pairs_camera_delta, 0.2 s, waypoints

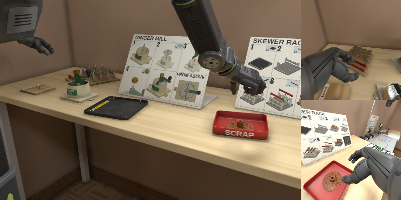R 284 -27 848, 17 62 77, 98 -5 -18, 49, tips 12 8 105, 20 70 105, 6 70 105, -8 34 55, -18 33 50. L -492 -231 1378, 68 71 15, -14 33 -93, 33, tips 13 -17 104, 20 -62 105, 6 -63 105, -8 -34 56, -18 -33 50. Base. Camera 417, -3 -94 -33

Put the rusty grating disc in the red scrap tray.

R: position x=-3 y=-6 z=-9 rotation rx=+1.5 ry=-0.2 rz=-0.2 grip=+1 thumb thumb_x=+0 thumb_y=-1 thumb_z=+0 index index_x=+0 index_y=+0 index_z=+0 middle middle_x=+0 middle_y=+0 middle_z=+0 ring ring_x=+0 ring_y=+0 ring_z=+0 little little_x=+0 little_y=+0 little_z=+0 | L: position x=+0 y=+0 z=+1 rotation rx=+0.0 ry=+0.3 rz=+0.2 grip=-1 thumb thumb_x=+0 thumb_y=+0 thumb_z=+0 index index_x=+0 index_y=-1 index_z=+0 middle middle_x=+0 middle_y=+0 middle_z=+0 little little_x=+1 little_y=+0 little_z=+0 | base forward=+0 left=+0 turn_left=+0.0
